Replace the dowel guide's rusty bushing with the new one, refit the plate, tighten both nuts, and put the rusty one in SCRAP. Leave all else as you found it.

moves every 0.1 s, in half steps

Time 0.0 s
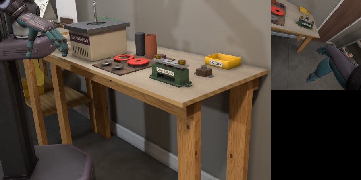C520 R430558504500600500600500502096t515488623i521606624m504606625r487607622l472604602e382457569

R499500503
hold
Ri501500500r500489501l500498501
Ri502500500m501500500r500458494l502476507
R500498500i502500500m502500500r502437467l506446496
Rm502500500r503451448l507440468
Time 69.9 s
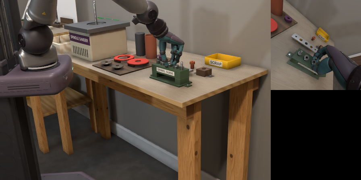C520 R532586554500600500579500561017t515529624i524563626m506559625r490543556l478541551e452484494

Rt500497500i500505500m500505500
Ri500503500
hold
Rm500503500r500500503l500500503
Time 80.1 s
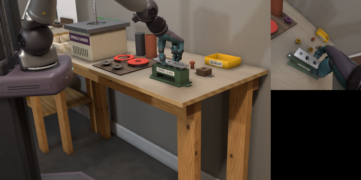C520 R532585555500600500579500561043t515518624i524576625m506575625r490541564l478539558e452483495

R497492499r500500502
R497484499
R498474501r500499501
R498462501502492499500
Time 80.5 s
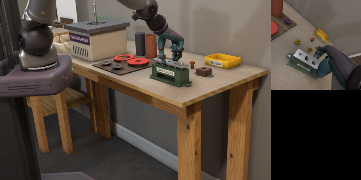C520 R532582555500600500579500561043t515518624i524576625m506575625r490540566l478539559e451482495

R499454503500480500500t500503500i500497500m500497500
R498452514500466500500t501507500r500500499
R501456536500456500500t500503500r499500500
R500470570500450500500t501508499i500496499m500496499r500500499
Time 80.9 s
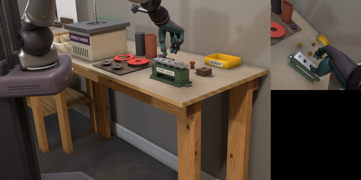C520 R532575558500600500567500575035t515522624i524573625m506572625r490540566l478539559e450486489

R502484603502446499500t500499500i500499500m501500500r500500501
R501494628502444499500
R499502638500444500500m500502501e602562532
R498520627500444500500i500501500
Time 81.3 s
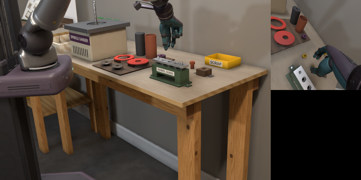C520 R533574578500600500540500591035t515522624i524572625m506572625r490540566l478539559e464495490

R499544606500446500500
R499570572500454500500
R499588541502462499500
R498586517502476499500
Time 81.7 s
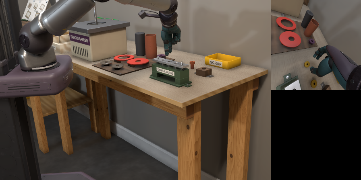C520 R533586589500600500516500599036t515522624i524572625m506573625r490540566l478539559e478508495

R498572505
R498546501
R497526499
hold
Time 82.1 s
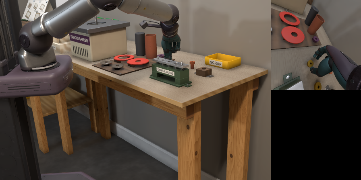C520 R533593590500600500513500599036t515522624i524572625m506573625r490540566l478539559e482514495

hold
hold
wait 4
R497512499
R495526498
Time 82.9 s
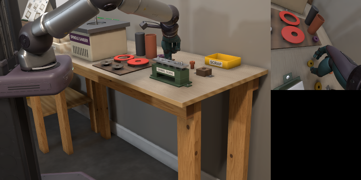C520 R533594590500600500513500599036t515522624i524572625m506573625r490540566l478539559e482514495

R494536497
R494536497t500504500i500496500m500495500
R496528497
R497516499t500504500i500496500m500495500
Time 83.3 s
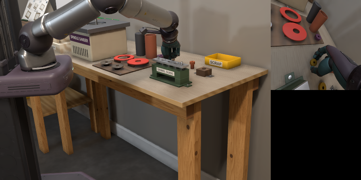C520 R532600589500600500513500599030t515524624i524569625m506569625r490540566l478539559e483517495

Rt500503500i500496500m500495500
Rt500503500i500496500
Rt500499500i500501500m500499500
Rt501509498i499497499m500496498r500500498l500500499
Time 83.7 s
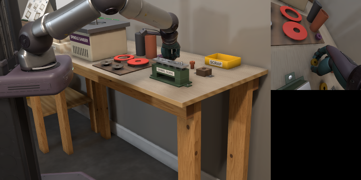C520 R532601590500600500513500599026t515526624i524567625m506566626r490540566l478539559e484517495

Rt502520494i499492498m500491496r500500497l501500497
Rt502527490i498487496m500487494r500500497
Rt502525491r500500497l501501497
Rt502525491i498486496m499486494r500500497
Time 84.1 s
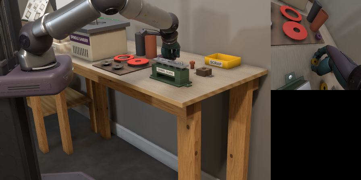C520 R532601589500600500513500599021t516529623i523566625m507565625r490540562l479540556e484517495

Rr500500497l500500498
R499494498r500500497l500500498
R499486498500490500500i498487496m500487495l500500498
R499476498500474500500t502524491i498488496m500488495r500501497l500501498
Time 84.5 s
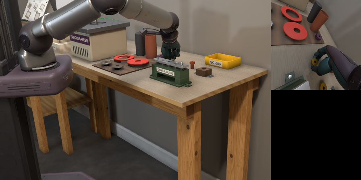C520 R532600589500600500510500600021t516529624i524565625m506564625r490540559l479540553e484517495

R498462501498450501500
R498442501500428500500t501523493i499489497m500489496l500501498e528548515
R496418497500410500500t501522493r499501499e535544533
R495392491500402500500l500501499e532524549
